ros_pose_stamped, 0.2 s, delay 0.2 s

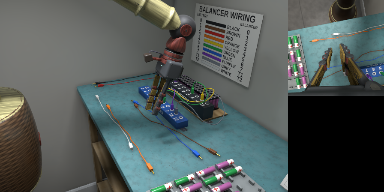R 587 -227 156, -32 4 -95, 14 99 0, 25. Base. Camera 239 -877 576, 38 80 -45, 90 -43 0
pose: {position: {x: 0.5866, y: -0.2268, z: 0.1557}, orientation: {x: -0.072, y: -0.984, z: -0.010, w: 0.162}}
gripper: {position: 0.0246}
base: {forward: 0.0000, left: 0.0000, turn_left: 0.000}

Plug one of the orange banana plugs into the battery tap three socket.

pose: {position: {x: 0.5659, y: -0.2507, z: 0.1548}, orientation: {x: -0.314, y: -0.946, z: -0.022, w: 0.072}}
